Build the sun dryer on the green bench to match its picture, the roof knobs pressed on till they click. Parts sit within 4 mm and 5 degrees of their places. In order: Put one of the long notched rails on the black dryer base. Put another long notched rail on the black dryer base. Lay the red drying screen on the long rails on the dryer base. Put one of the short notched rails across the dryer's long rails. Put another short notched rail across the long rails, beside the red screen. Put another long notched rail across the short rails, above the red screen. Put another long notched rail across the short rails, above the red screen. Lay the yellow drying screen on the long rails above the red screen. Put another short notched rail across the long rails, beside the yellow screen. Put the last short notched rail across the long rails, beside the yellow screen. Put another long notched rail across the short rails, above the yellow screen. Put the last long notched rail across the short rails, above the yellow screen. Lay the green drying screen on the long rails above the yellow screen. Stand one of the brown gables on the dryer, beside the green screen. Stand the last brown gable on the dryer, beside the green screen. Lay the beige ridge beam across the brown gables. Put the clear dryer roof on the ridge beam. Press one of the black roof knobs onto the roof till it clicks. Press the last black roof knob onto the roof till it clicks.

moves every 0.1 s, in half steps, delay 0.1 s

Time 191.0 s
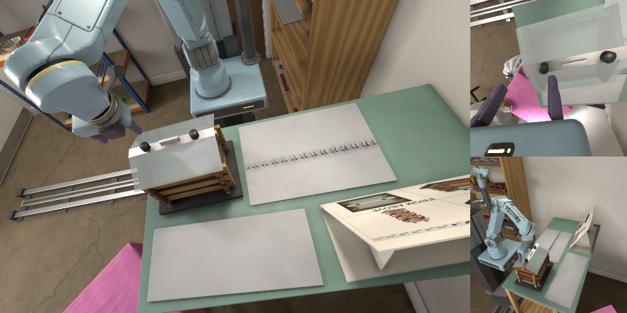C559 R424589322494597524598502518072e454530386

R500488500
hold
hold
hold
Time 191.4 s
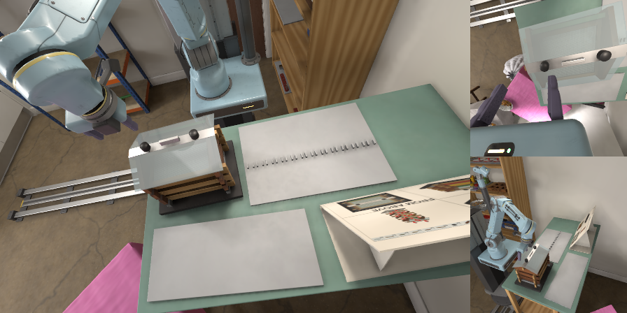C559 R424587322494597524598502518072e453530387

hold
hold
hold
hold
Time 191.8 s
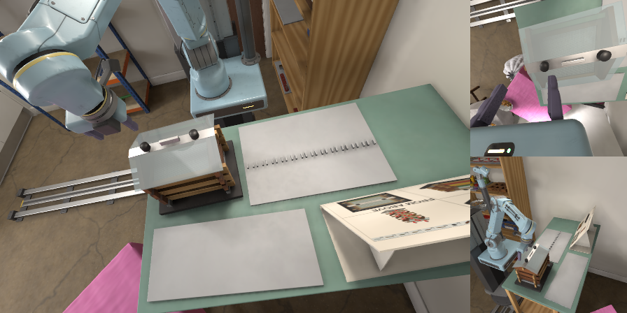C559 R424587322494597524598502518072e453530387

hold
hold
hold
hold
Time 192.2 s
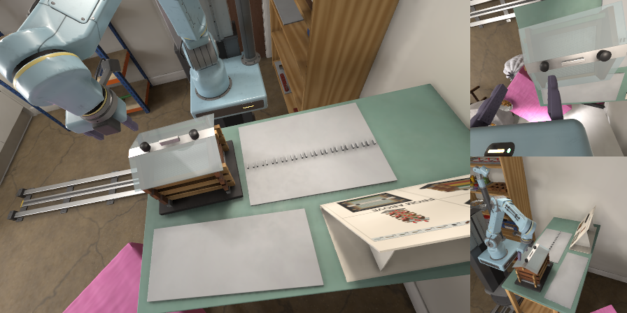C559 R424587322494597524598502518072e453530387

done
